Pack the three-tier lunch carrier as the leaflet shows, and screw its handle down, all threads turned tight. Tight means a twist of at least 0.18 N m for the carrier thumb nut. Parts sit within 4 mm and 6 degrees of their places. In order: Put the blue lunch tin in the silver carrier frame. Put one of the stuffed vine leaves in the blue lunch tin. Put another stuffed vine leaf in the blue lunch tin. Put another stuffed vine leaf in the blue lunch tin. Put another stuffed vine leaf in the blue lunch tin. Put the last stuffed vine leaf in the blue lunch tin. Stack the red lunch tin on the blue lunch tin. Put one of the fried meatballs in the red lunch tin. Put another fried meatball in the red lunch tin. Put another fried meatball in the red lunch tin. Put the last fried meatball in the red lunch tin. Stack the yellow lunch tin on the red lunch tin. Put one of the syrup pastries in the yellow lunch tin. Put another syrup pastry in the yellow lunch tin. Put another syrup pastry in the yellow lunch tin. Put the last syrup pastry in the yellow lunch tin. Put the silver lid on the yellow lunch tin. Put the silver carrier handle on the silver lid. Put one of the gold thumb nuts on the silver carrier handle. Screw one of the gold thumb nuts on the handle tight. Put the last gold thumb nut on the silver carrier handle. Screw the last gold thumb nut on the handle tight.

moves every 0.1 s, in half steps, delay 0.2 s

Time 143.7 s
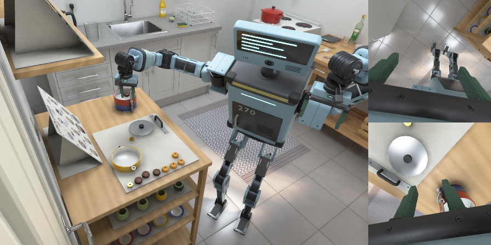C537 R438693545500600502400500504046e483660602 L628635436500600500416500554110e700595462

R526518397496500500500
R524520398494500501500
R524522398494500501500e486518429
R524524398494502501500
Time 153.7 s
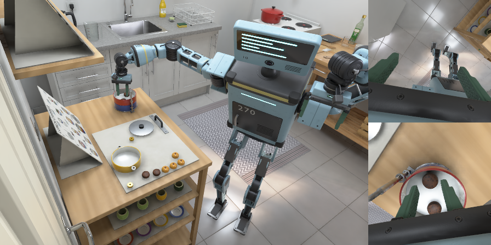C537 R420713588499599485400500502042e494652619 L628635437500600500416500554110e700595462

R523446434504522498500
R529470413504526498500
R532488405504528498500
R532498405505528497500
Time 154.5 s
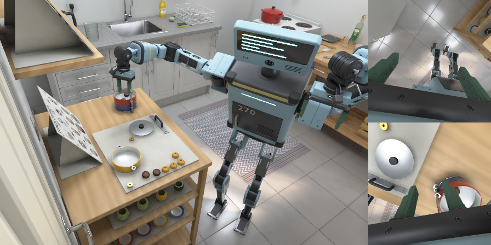C537 R430694559497599490406501533046e490653614 L628635437500600500416500554110e700595462

R533514407504534495500
R532516405503534496500
R532518405504534495500e470534428
R533518407504534495500e474532423
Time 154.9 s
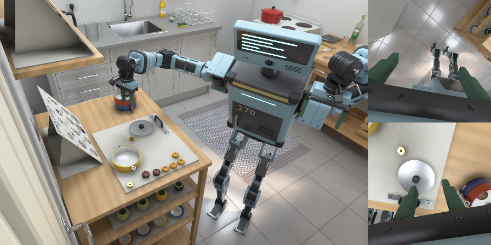C537 R438697538498600495417501556046e483661603 L628635437500600500416500554110e700595462

R533518407503536496500
R534522408504536495500
R534524408504534494500e487520417
R535524406502534495500e490508420
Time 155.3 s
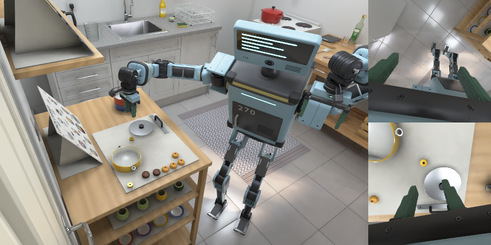C537 R446701518500600498435502576046e477669586 L628634437500600500416500554110e700595462

R535524406502534495500e495500424
R533524407502534495500e498502422
R531524408500532496500
R534528408500532496500
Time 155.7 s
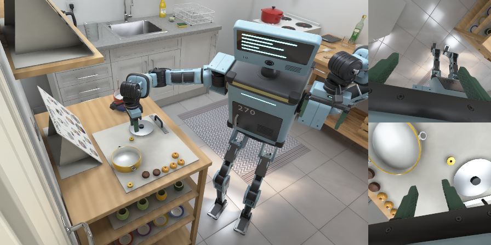C537 R454706497505600500457502590046e475671568 L628635437500600500416500554110e700595462

R534528408500532496500
R534534408500530496500
R532536409500528496500
R531538412500526496500
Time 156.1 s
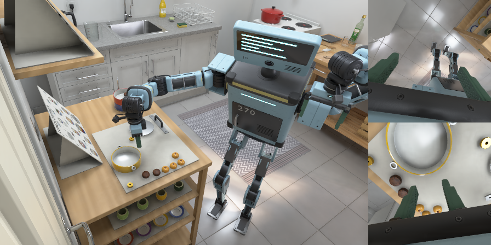C537 R461712477509600500481502598046e477674549 L628634437500600500416500554110e700595462

R529540420500524496500
R522540442499520498500
R513534464500512500500
R503520485500506500500
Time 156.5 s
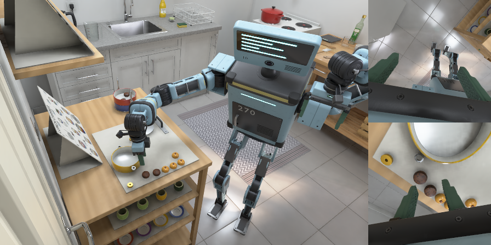C537 R468720457513599498501502600046e483677532 L628635436500600500416500554110e700595462

hold
hold
hold
R503514501499500498500
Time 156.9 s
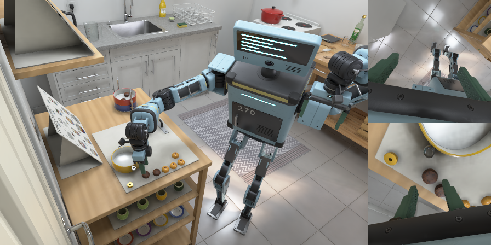C537 R470725452513599498508501600046e486679527 L628635437500600500416500554110e699595462

R504530500
R503544501501498497500
R503550501
R503542501
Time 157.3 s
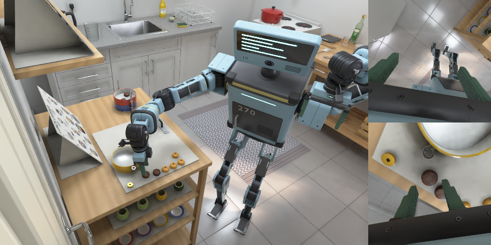C537 R470728453514599497508502600046e486680528 L628635437500600500416500554110e700595462

R500528500
R500514500
hold
hold
